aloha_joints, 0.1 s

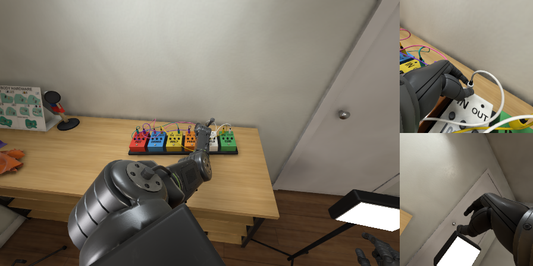R joints 55 60 -94 138 -49 -49 104, 440 -61 331, 68 46 -57, 47 32 82, 15, tips 13 20 105, 13 59 105, 5 36 62, -8 34 55, -18 32 50. L joints 40 18 58 40 -43 -23 85, 566 658 108, 73 16 -66, 25 -97 4, 2, tips 12 -29 104, 13 -48 106, 6 -38 53, -8 -36 47, -19 -35 43. Torso joints 858. Base. Head 54 42. Camera 102 69 736, 43 61 -66, 81 -58 0
[0.690, 0.306, 1.006, 0.706, -0.750, -0.394, 1.482, 0.02, 0.012, -0.029, 0.104, 0.013, -0.048, 0.106, 0.006, -0.038, 0.053, -0.008, -0.036, 0.047, -0.019, -0.035, 0.043, 0.964, 1.053, -1.640, 2.412, -0.854, -0.848, 1.817, 0.18, 0.013, 0.020, 0.105, 0.013, 0.059, 0.105, 0.005, 0.036, 0.062, -0.008, 0.034, 0.055, -0.018, 0.032, 0.050, 0.858, 0.000, 0.000, 0.000, 0.950, 0.725]

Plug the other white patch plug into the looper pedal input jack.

[0.698, 0.321, 1.016, 0.650, -0.810, -0.362, 1.537, 0.00, 0.018, -0.058, 0.089, 0.019, -0.019, 0.089, 0.006, -0.038, 0.053, -0.008, -0.036, 0.047, -0.018, -0.035, 0.043, 0.965, 1.051, -1.640, 2.411, -0.852, -0.848, 1.816, 0.18, 0.013, 0.020, 0.105, 0.012, 0.060, 0.105, 0.005, 0.036, 0.062, -0.008, 0.034, 0.055, -0.018, 0.032, 0.050, 0.858, 0.000, 0.000, 0.000, 0.950, 0.725]
